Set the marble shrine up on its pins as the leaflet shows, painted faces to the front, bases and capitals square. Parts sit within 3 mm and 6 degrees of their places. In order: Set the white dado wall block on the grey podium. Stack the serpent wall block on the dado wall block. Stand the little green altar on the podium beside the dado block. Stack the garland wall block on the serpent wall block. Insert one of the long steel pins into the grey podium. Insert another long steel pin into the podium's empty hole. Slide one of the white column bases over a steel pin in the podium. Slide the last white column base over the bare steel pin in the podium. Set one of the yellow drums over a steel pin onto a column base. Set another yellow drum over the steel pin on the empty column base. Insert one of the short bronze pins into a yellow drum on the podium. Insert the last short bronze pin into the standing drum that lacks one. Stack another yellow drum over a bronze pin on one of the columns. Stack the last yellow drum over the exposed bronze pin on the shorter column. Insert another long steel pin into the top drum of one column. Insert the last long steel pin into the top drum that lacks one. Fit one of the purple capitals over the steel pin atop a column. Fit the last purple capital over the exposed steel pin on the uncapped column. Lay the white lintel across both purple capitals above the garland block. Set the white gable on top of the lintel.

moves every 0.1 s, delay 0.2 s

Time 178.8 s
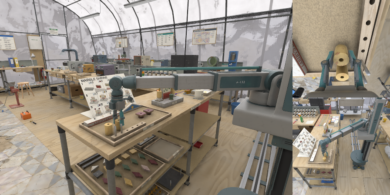C516 R465596456500600500576500435042e490539458

R519479521
R530478534
R539478545
R545479551
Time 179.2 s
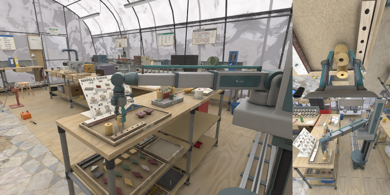C516 R469591460500600500576500435042e492535460

R548481554500501500500
R548482555
R548482555
R548483556501501500500
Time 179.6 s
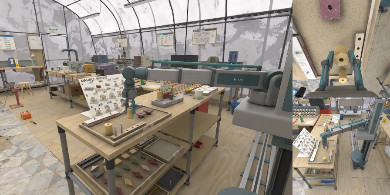C516 R482585476500600500576500435042e505530473

R548483556
R548482556501501500500
R549482555500502500500
R549483555
